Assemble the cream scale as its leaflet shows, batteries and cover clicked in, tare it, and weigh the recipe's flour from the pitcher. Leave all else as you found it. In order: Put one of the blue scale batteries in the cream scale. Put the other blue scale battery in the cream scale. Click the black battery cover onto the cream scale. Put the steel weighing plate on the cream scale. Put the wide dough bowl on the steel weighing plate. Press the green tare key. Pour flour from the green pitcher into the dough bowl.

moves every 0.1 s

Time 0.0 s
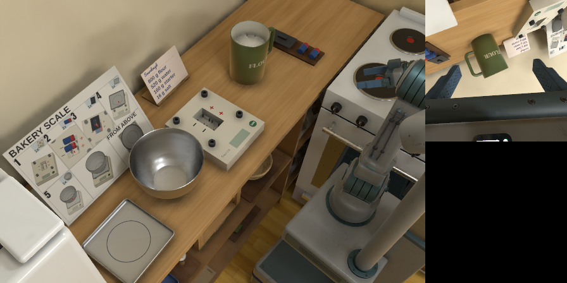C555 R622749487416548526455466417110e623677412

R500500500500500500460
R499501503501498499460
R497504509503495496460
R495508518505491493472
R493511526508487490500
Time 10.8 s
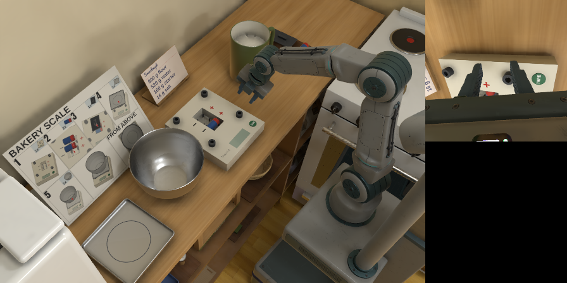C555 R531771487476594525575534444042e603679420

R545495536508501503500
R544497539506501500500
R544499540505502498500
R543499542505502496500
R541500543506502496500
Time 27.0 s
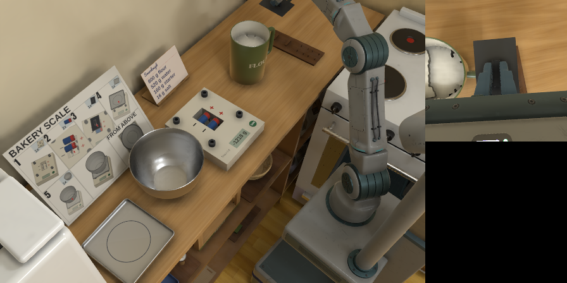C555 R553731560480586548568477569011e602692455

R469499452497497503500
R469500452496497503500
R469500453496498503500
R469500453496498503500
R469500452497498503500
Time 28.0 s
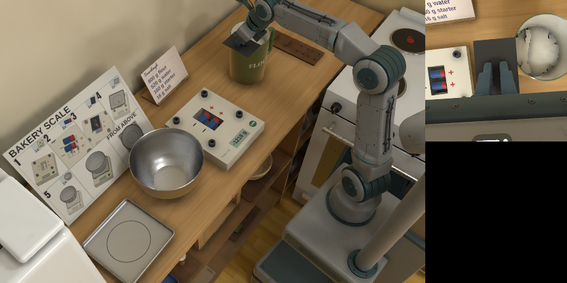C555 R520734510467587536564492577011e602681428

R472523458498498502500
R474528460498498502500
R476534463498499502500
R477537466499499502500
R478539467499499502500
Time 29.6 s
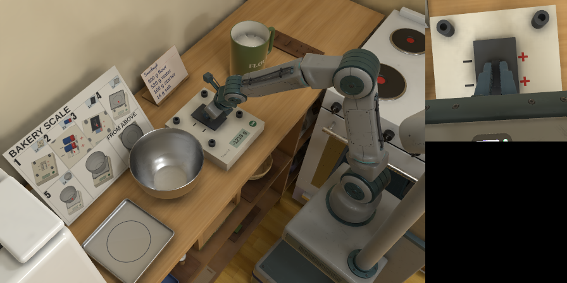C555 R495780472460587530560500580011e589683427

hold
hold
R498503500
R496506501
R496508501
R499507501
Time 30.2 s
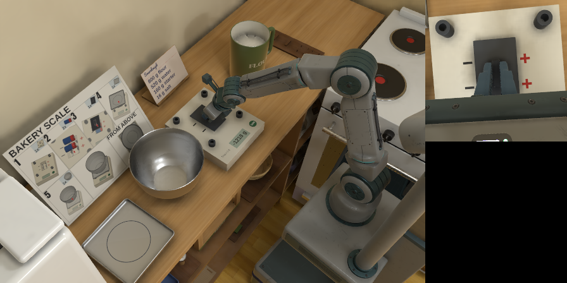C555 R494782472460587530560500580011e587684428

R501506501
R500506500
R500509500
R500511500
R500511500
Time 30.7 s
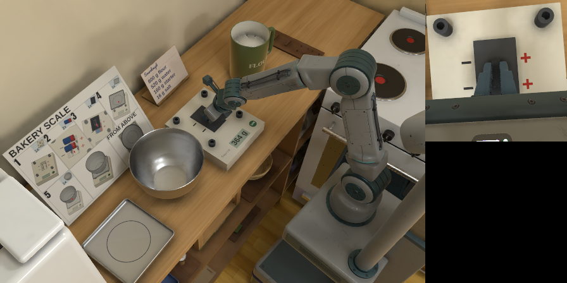C555 R494783472459586530560500580011e587684428

hold
hold
R500506501
R500501501500500499518
R500500500
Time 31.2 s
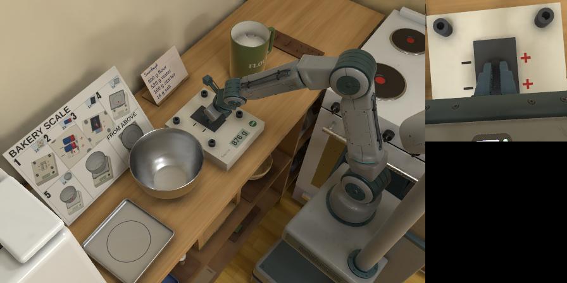C555 R494783473460586530561500580022e587684428

hold
hold
R499499500
R499493500
R500483500500499500503
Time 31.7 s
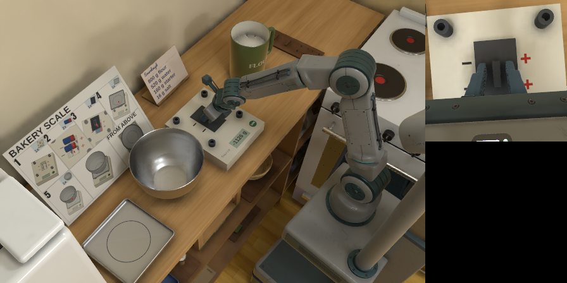C555 R494782472460587530560500580029e587684428

R500469497500498500500
R499459493500495499500
R496453483500490498500
R494454475500485498500
R491462465500483498500
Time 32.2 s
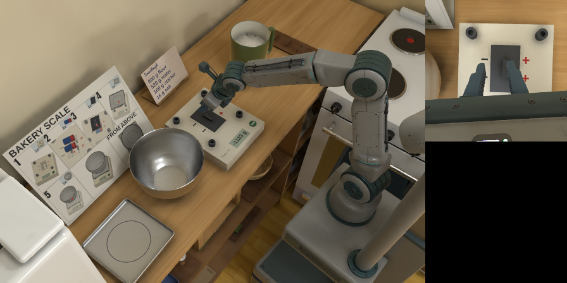C555 R492761466458587525549498587032e595681422

R490472459501483498500
R489482455503483497500
R489489453505482498500
R488495450506482498500
R487498447506483499500
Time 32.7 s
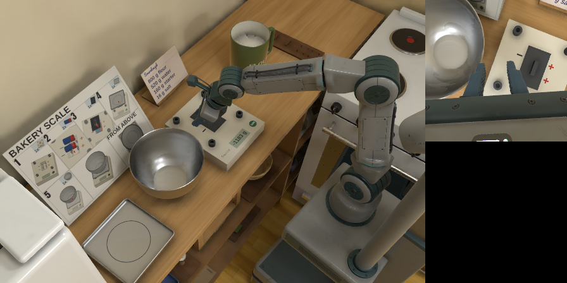C555 R487752442455588517519491598032e598679416

R487500445505484499500
R487500445505484498500
R487500446506483498500
R487500446506483498500
R487500445505484499500
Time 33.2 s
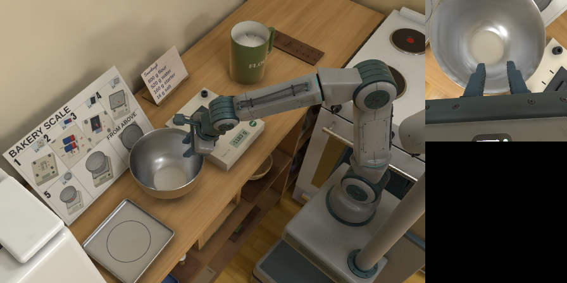C555 R480752413453588512489480597032e593680413

R487501445505484499500
R487504445505483499500
R487506446506483498500e474509501
R488510448508485498500
R488514450510486498500
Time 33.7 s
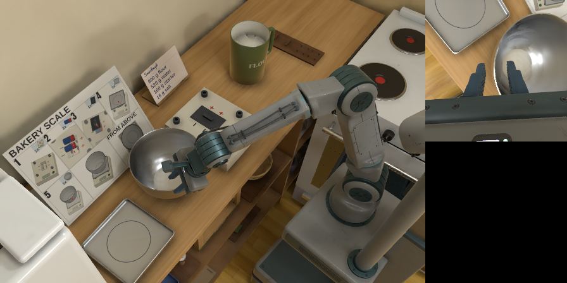C555 R474754385453588508461471587032e581684413

R489517452512488497500
R489520454514489497500
R489524456515489497500
R489527456516489497500
R489528458516490498500
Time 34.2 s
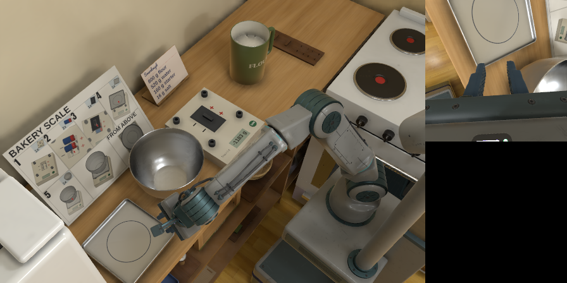C555 R468766361455587521442454567032e562694401

R490528459516490498500
R491529467513492498500
R492530476509494498500
R494526489505497499500
R496520496
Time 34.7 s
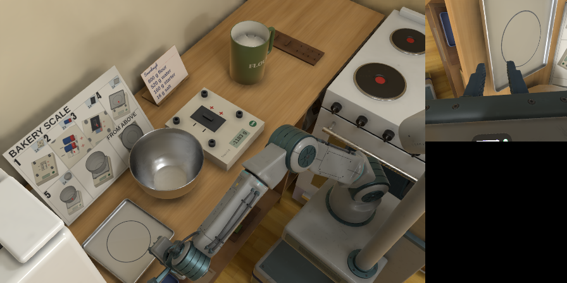C555 R464781345455583533432445549032e549707387

R498511501
hold
hold
hold
hold
hold
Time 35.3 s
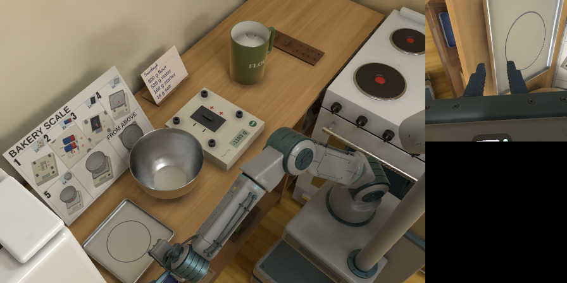C555 R463784346455583533433444549032e548708386

R499505500500499500490
R498510500
R496515501
R495516501
R494515503
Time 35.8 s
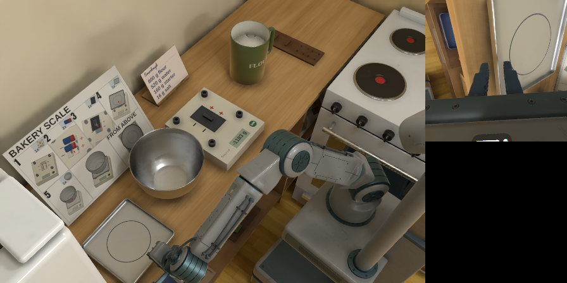C555 R461790346455583532432444548022e546710386

R493513505
R493511505
R495510504
R497506502
hold
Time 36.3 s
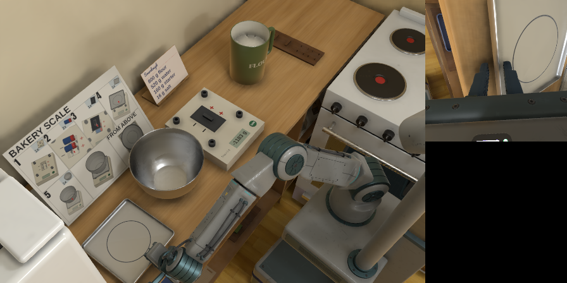C555 R459795347455583532432444548022e544713386

R499501501500500500478
hold
hold
R501502500500500500500
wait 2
R501495500
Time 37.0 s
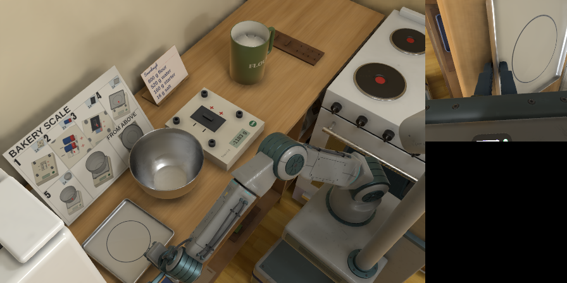C555 R458795348454583532433444548011e544713386

R501487500
R500473500e505493505
R500463501
R500456501
R501454500
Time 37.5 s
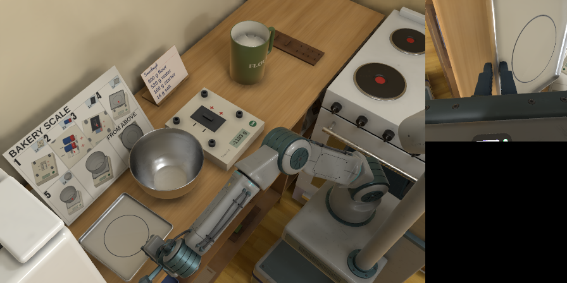C555 R459784348456584532432445549011e547709388

R501454501
R502454503
R504452506
R506451511
R511459523
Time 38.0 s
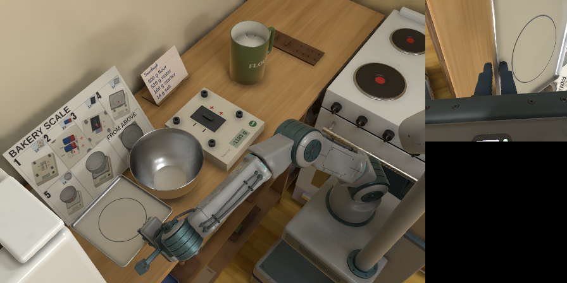C555 R460757350455584532432445548011e553702390

R516469534501501501500e524476524
R521480542e529474528
R523488544e534475527
R524495546
R524497547501501501500
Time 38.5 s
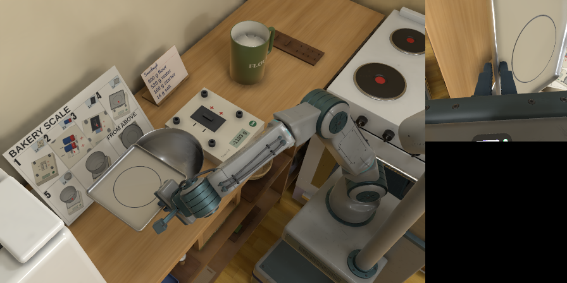C555 R470748371455583532432445548011e569690403

R524498547
R524498546
R524498546
R524498545501501500500
R524499545
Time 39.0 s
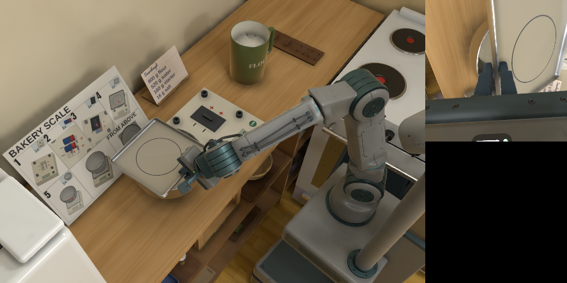C555 R482748395455584532432445549011e589681408

R524499546
R524498547501501501500
R524498546
R524498546
R524499545501501501500
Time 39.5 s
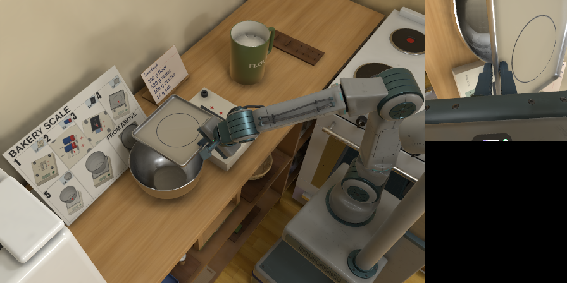C555 R495748419456584532432445549011e607677404

R524498545
R524499545
R524500546500501501500
R524503545501501501500
R523508544
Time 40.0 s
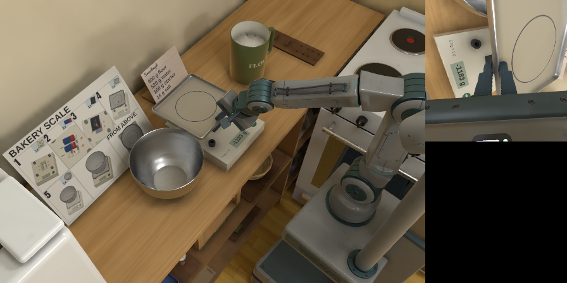C555 R507749443455583532433445550011e615677400

R521515541
R516529531501501501500
R510540519
R505542509
R502536503
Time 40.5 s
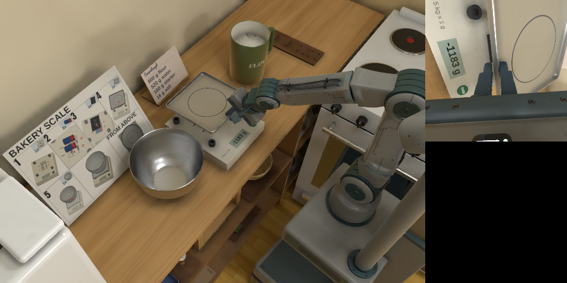C555 R514765457455583534434444550011e612677404

R501526501
R501517500
R500507499
R500501499
hold
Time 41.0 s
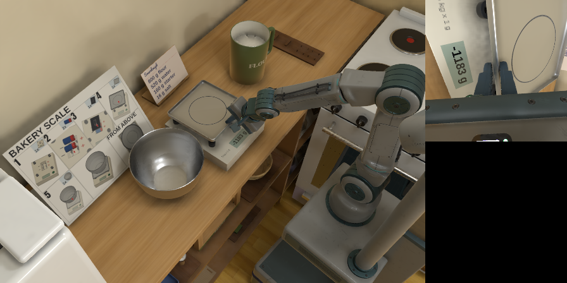C555 R514773457456583533434445550011e609677407

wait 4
R501497501
hold
hold
hold
R500499500
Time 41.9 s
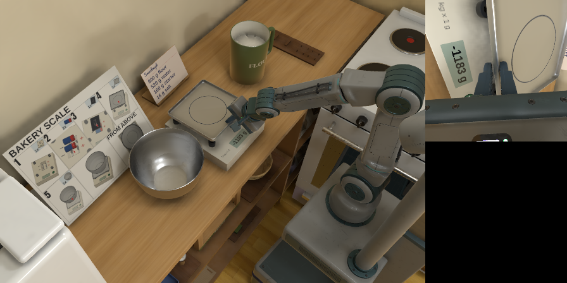C555 R514773457456583533434444550011e609677407

R500501499502500502500
R500503499
R500503499502500502500
R500504500502501502500
R500504499503500502500
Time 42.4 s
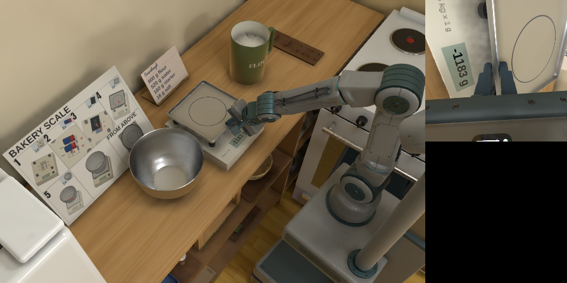C555 R514775457454582536435442549011e608677408

R500504499502500502500
R500503500
R501504500
R501504500
R501504500
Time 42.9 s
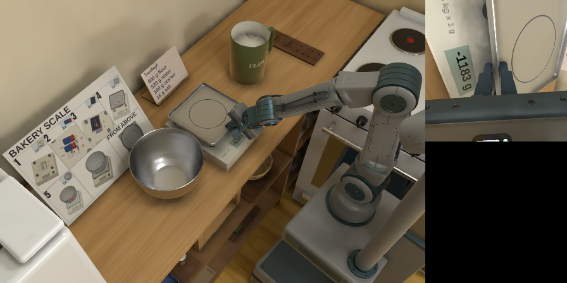C555 R514779456454581536435441549011e607677409

R500503501
R500503501
R500503501
R501503501
hold
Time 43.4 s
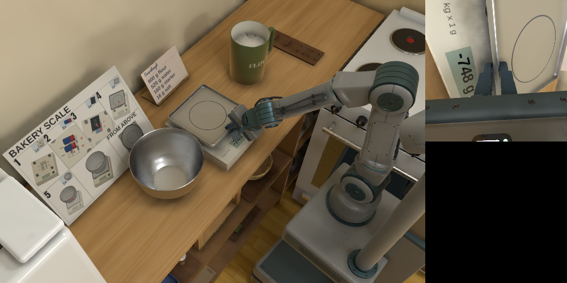C555 R514781456453581536436441549011e605678410

hold
R500499500501500501500
hold
hold
hold
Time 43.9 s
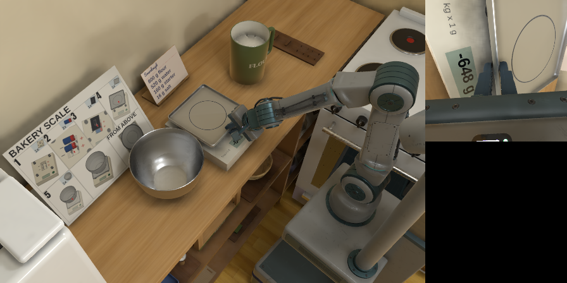C555 R514781456453580536436441549011e605678410

hold
hold
R500499500
hold
hold
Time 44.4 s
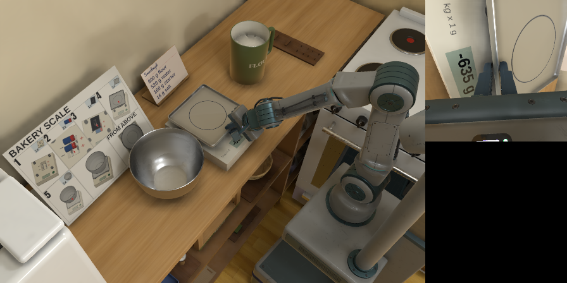C555 R514781456453580536436441549011e605678410

hold
R500500500500500500511
hold
hold
hold
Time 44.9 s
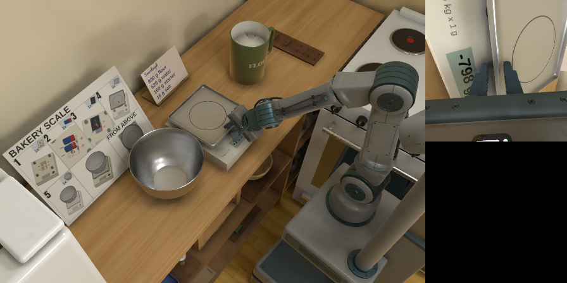C555 R514781456453580536436441549022e605678410

hold
R502494500500500499500
R504487498500500499522
R504478495498502500500
R501472492496504501500
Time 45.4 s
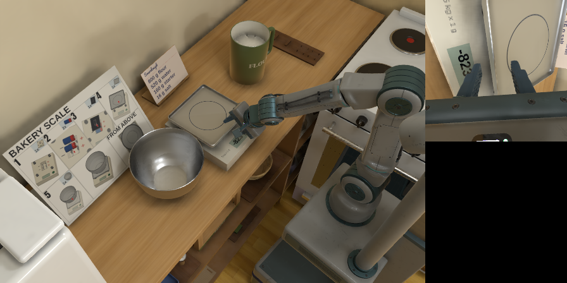C555 R515774455454581536437442551044e609677407

R495474492491509503500
R489481492485516505500
R484487494482520506500
R481489494482521506500
R478489494482520506500
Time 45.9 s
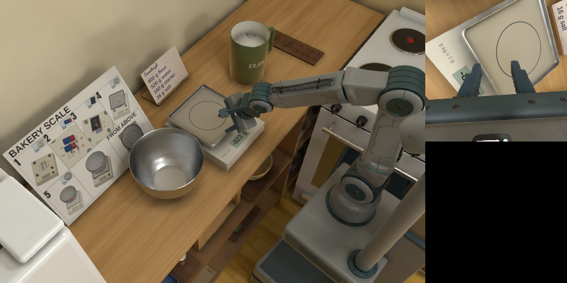C555 R508765451456586527462455581044e609677406

R476488494481520506500
R475486494481520506500
R473485494482521506500
R472484493482521506500
R471485493482520506500
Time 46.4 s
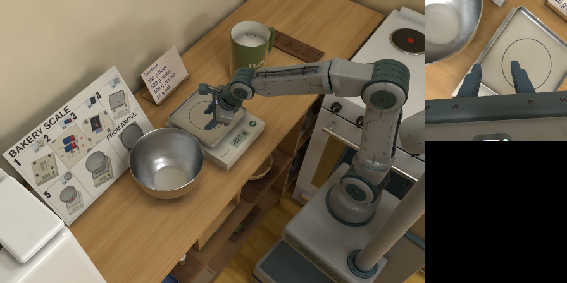C555 R494758448454588514500485599044e602678412

R468482493483518506500
R463480493485517505500
R462486493488514504500
R465496493491511503500
R476506496494506502500
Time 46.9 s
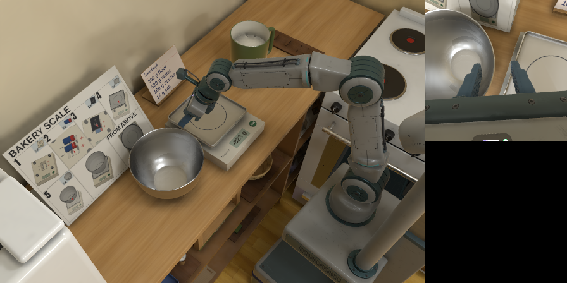C555 R476752444451587506526508596044e590682419

R488512499
R497510500500500501500
hold
R501501500
hold
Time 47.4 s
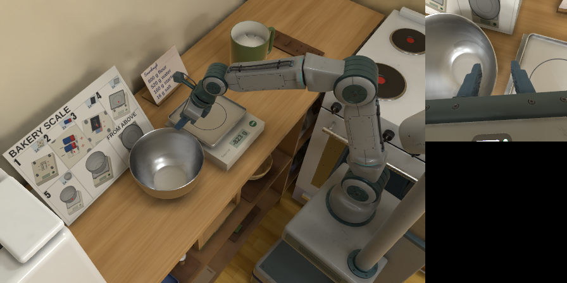C555 R475755444450587505526509596044e587683420

hold
hold
R500500500
hold
R500501500
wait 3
R499505499500500500496
R498511498
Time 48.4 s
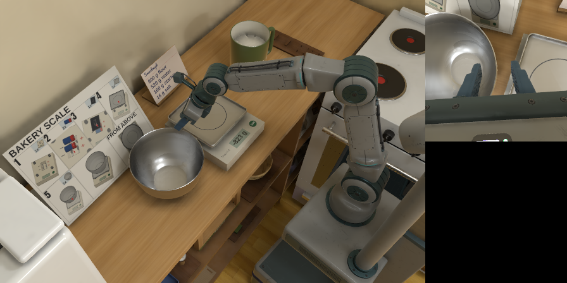C555 R475756444450586505526509596041e587683420

R496518498
R496523499
R495524500
R495522500
R496519500
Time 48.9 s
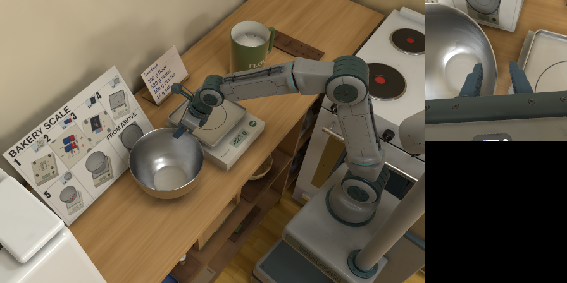C555 R472767444450587505526509596040e582685423

R497515500
R498508500
hold
hold
R501500501500500500460
